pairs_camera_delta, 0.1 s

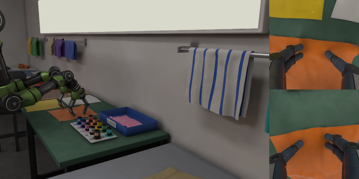R -337 140 1512, -1 98 21, -85 10 -52, 49, tips 0 -34 146, 12 33 147, -12 33 147. L -445 106 1665, -1 98 21, 83 -11 54, 50, tips 0 34 146, 12 -33 147, -12 -33 147. Base. Camera 487, 0 -98 -21

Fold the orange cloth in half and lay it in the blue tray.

R: position x=-1 y=+8 z=+2 rotation rx=+0.4 ry=-0.5 rz=-0.2 grip=+1 thumb thumb_x=+0 thumb_y=+0 thumb_z=+0 index index_x=+0 index_y=+1 index_z=+0 middle middle_x=+0 middle_y=+0 middle_z=+0 | L: position x=+0 y=+8 z=+2 rotation rx=+0.0 ry=+0.0 rz=-0.1 grip=-1 thumb thumb_x=+0 thumb_y=+0 thumb_z=+0 index index_x=+0 index_y=+0 index_z=+0 middle middle_x=+0 middle_y=+0 middle_z=+0 | base forward=+0 left=+0 turn_left=+0.0
